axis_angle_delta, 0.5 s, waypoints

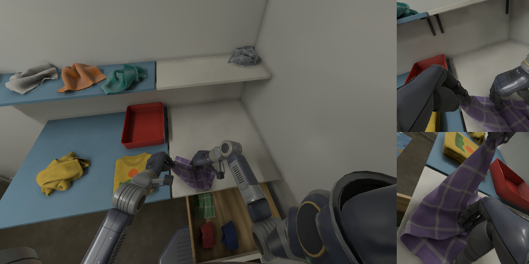R 422 -82 775, 1 2 -100, 35 94 2, 67, tips 8 -18 120, 21 64 125, 4 65 125, -12 65 121, -28 67 109. L 403 42 915, 22 -44 -87, -97 0 -24, 0, tips 11 -52 121, 20 -41 122, 3 -54 129, -13 -47 122, -28 -49 110. Base. Head -10 52. Camera 110 -18 1492, 60 -10 -79, -17 -98 0

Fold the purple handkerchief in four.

right position: 0.8 -1.1 -0.3; rotation: -0.04 0.03 1.00 2.9; gripper: 6.7; thumb: 0.0 0.0 0.0; index: 0.0 0.1 0.0; middle: 0.0 0.1 0.0; ring: 0.0 0.0 0.0; little: 0.0 0.0 0.0
left position: 0.6 -1.2 -0.2; gripper: 0.0; thumb: 1.0 -3.0 -1.9; index: -0.2 1.4 -0.8; middle: 0.2 2.0 -1.1; ring: 0.0 -0.1 0.0; little: 0.0 0.0 0.0
base: 0.0 0.0 0.0
